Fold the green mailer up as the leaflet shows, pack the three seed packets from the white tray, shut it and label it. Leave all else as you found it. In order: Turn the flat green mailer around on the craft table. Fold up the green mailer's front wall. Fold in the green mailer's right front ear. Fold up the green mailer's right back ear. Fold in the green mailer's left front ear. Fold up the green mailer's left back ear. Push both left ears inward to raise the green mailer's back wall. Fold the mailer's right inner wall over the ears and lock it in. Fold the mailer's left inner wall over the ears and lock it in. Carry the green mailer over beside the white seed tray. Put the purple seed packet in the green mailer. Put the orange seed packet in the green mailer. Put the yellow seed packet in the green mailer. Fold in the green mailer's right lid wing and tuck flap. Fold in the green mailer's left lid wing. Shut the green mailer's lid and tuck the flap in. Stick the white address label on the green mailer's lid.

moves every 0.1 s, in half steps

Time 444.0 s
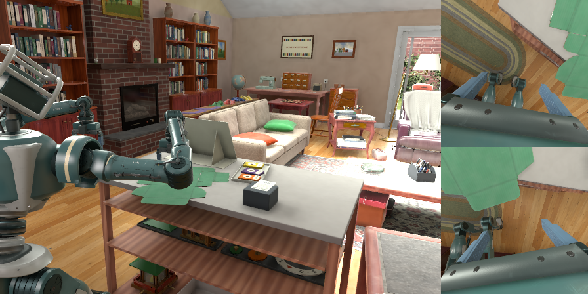C515 R455612565500600499599500487110e469589499 L349606619500600500599500487110e279566599

hold
L500496504496492492500
L500490508487478479500
L501478518478460461500
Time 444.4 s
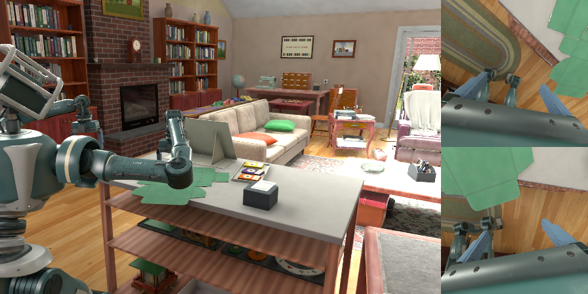C515 R455612565500600499599500487110e469589499 L349604620511599494599489498110e276568599

L500462528469444446500
L496442538463434438500
L493428546458430436500
L485416555456432436500
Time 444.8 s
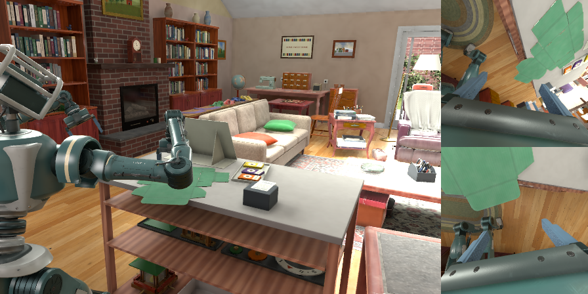C515 R455612565500600499599500487110e469589499 L348591628558580485574456550110e261575599

L475408561456434436500
L462400568454436436500
L450394573452436434500
L436392576450440435500e436520471
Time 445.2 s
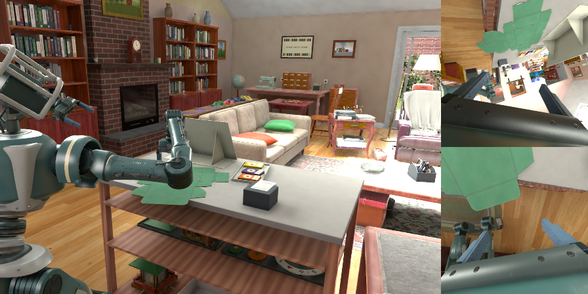C515 R455612565500600499599500487110e469589499 L339570643591541501517458589110e247583595

L424392576448444433500e442518469
L410394577448446431500
L398402578446450431500
L390408574444454429500
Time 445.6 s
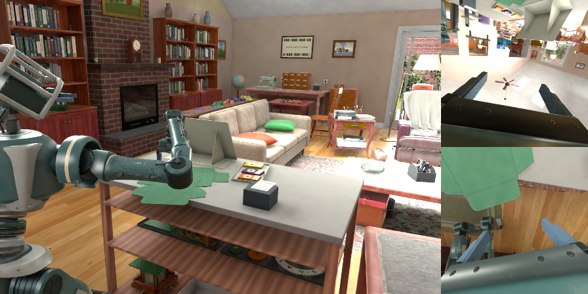C515 R455612565500600499599500487110e469589499 L322550658596503527473494596110e235586588

L384422570444458427500
L379436567444462425500
L379450563442466423500
L387468556442470425500
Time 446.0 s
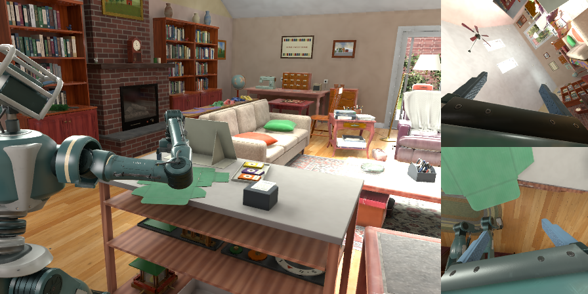C515 R455612565500600499599500487110e469589499 L293535674573471562462559572110e227587581

L398486548444474427500
L416502541446480431500
L434516534451484439500
L447526527455488444500
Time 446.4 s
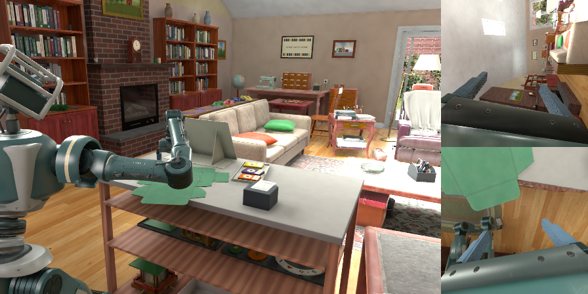C515 R455612565500600499599500487110e469589499 L278535681551469581488590542110e220577574

L457538524453488446500
L469554522447490445500e499434476
L479568517443488443500e507438484
L501592510435490439500e515430483
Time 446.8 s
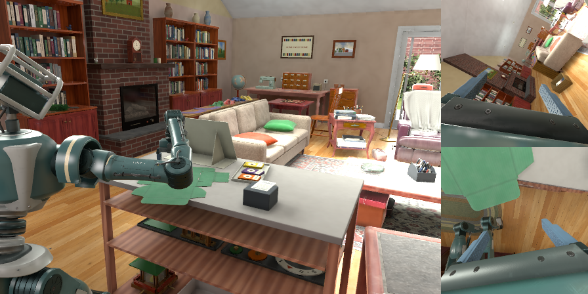C515 R455612565500600499599500487110e469589499 L272545685534484593526596507110e219564569

L518608497427490438500e527422488
L539618482425490444500e538420492
L552620467425490452500
L556612455430490460500e546432498
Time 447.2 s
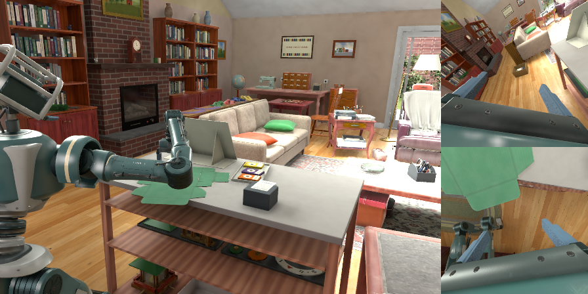C515 R455612565500600499599500487110e469589499 L279569682529523593563569464110e226547567

L555602445436492469500e526470505
L561598439439494475500e505510516
L570602422435494480500e491540527
L578612390423494482500e488558533
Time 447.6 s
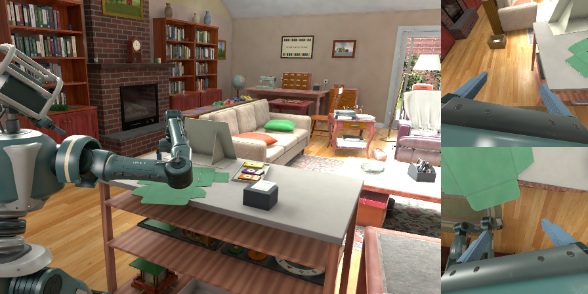C515 R455612565500600499599500487110e469589499 L292590669531557576576533444110e229547570

L571604374421494488500e498546530
L552578389436494495500
L532548424458496500500
L514522463480498499500
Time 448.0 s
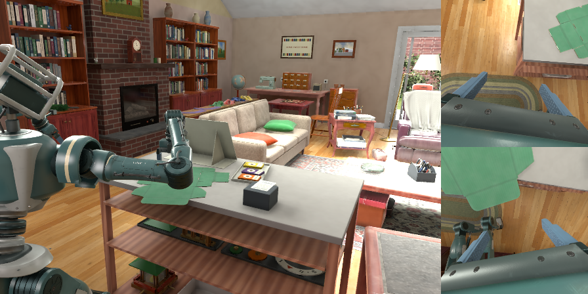C515 R455612565500600499599500487110e469589499 L304608646532585543579501439110e229553574

hold
hold
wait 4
L500500502
hold
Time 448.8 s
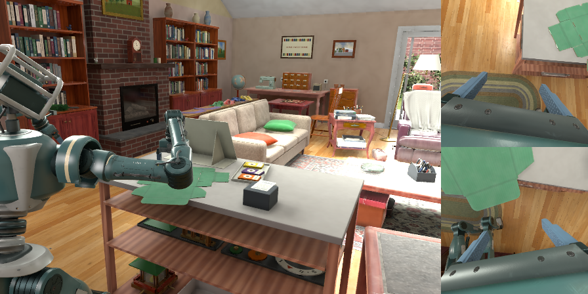C515 R455612565500600499599500487110e469589499 L304608646532585542579500439110e229553574

hold
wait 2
B499504497
B497508493
B495513489
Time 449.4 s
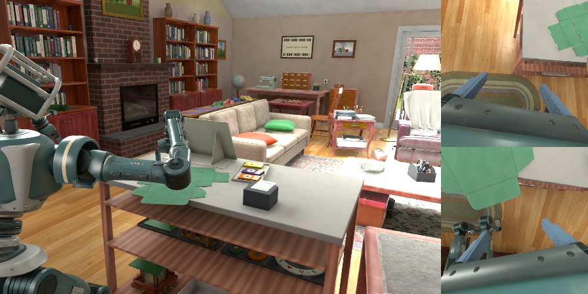C515 R454612563500600499599500486110e467589498 L304608646533585542579500438110e229553575

B494517487
B492521483
B491524480
B490528477
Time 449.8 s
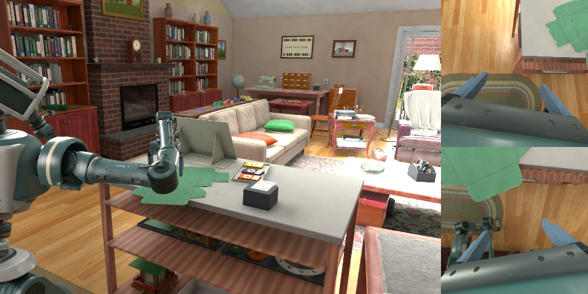C515 R447612554500600499598500481110e458589489 L302608645535585540575500434110e223553578

B489531475
B488534473
B488536471
B487537470
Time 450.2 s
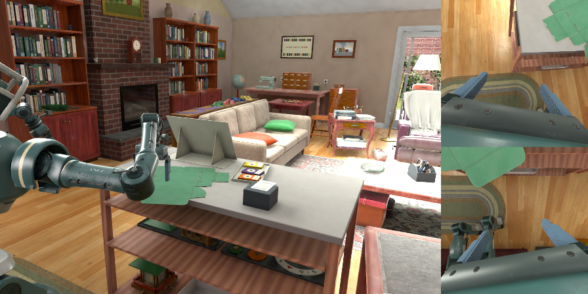C515 R437612544500600499597500474110e442589477 L298608644538585538570500429110e215553584

B487538469
B487539468
B487539468
B487538469
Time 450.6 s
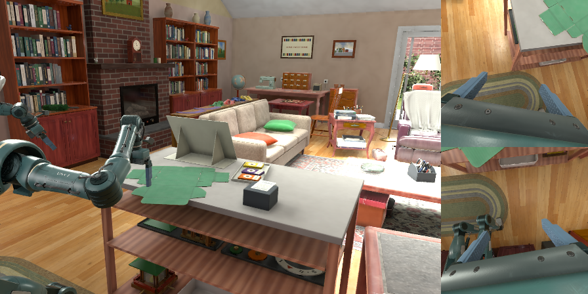C515 R422612529500600499593500464110e421589463 L294608644542585533562500422110e206553592

B487537470
B487535471
B488533473
B489531475
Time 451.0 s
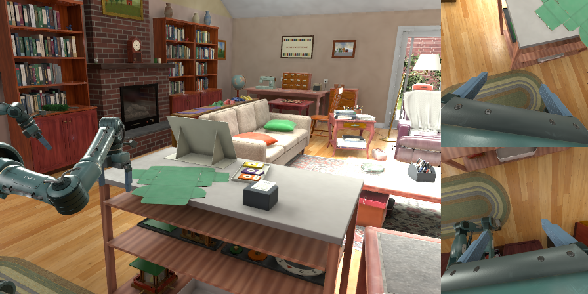C515 R408612518500600499590500456110e402589453 L291608644544585530556500417110e198553599

B491528477
B492525480
B493521483
B493517486
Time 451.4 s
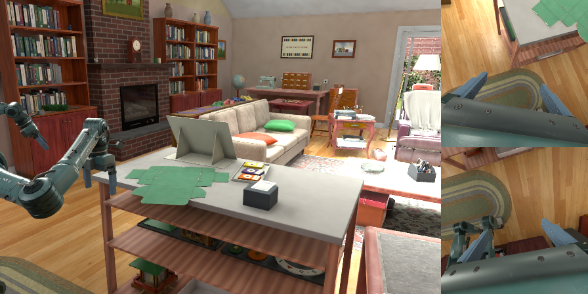C515 R398612512500600499587500451110e387589447 L288608644546585527551500414110e193553606

B495512489
B497508493
hold
hold
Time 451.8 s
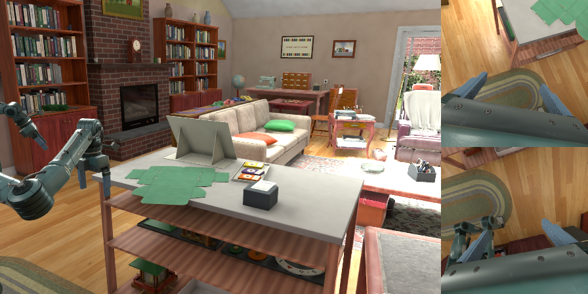C515 R395612510500600499586500449110e382589444 L287608644546585526549500413110e191553608

hold
hold
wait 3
R502502500
R506506500502502500500
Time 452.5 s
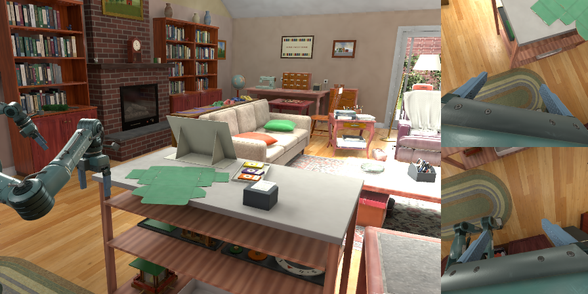C515 R395612510500600499586500450110e382589444 L288608644546585526549500413110e191553608

R508510500502504500500
R512512501502504498500
R514516503502504498500e498516498
R516520503504506498500e498522500
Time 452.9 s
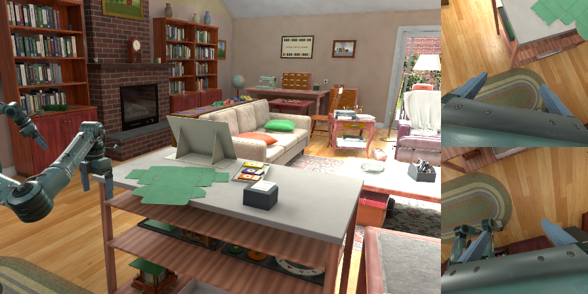C515 R398615511500600501585500447110e381591444 L288608644546585526549500413110e191553608

R518522505504506498500e498524500
R520526507504506498500e498526502
R521530511506506496500e498528506
R521534513506506496500e498532508
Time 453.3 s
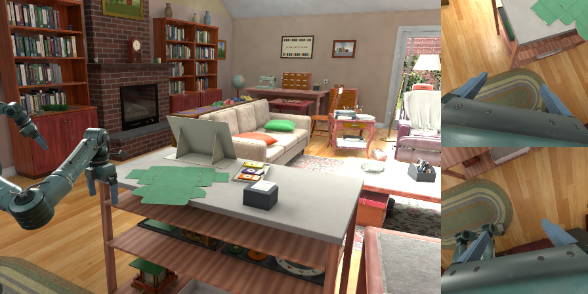C515 R402620512503600504582500443110e381597445 L288608644546585526549500413110e191553608

R521538517506504496500e499532510
R521540523506504496500e501532516
R520540531506502496500e501538518
R518540539506500494500e504538528
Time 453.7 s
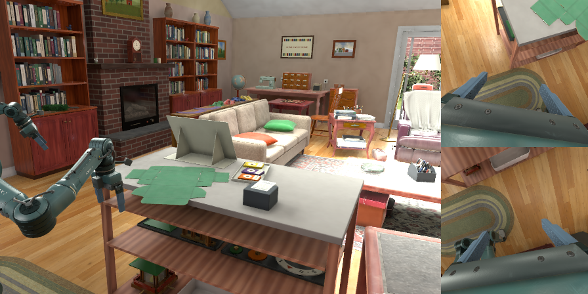C515 R406627516505600508581500441110e381604448 L288608644546585526549500413110e191553608

R517542547506498492500e504538532
R513540553505496490500e506534540
R509536564505492490500e506534544
R506532572505490488500e509528550
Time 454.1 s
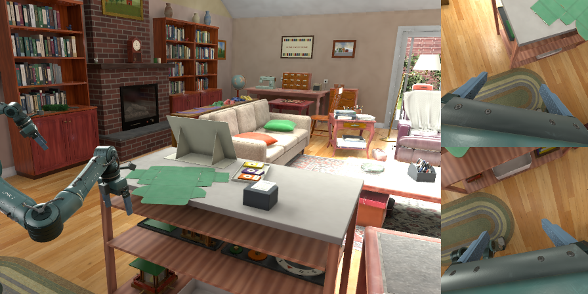C515 R409636527511599512582498443110e382611456 L288608644546585526549500413110e191553608

R502528578505488486500e509526554
R496524582503484484500e509520558
R491518589501482484500e509514564
R485514591501480482500e510506566
